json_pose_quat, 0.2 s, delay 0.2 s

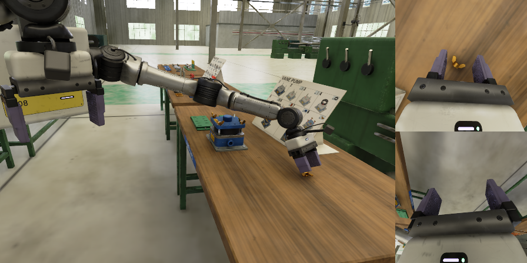R 519 -77 1131, 0 0 -100, 0 -100 0, 94. L 664 601 867, 57 -6 -82, -11 -99 0, 54. Camera 911 -175 1256, -66 66 -36, 70 72 2
{"right": {"position": [0.519, -0.077, 1.131], "rotation": [0.000, 1.000, 0.000, 0.000], "gripper": 0.094}, "left": {"position": [0.664, 0.601, 0.867], "rotation": [0.015, 0.952, -0.053, 0.300], "gripper": 0.054}}

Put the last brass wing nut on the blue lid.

{"left": {"position": [0.664, 0.603, 0.865], "rotation": [0.014, 0.952, -0.052, 0.300]}}
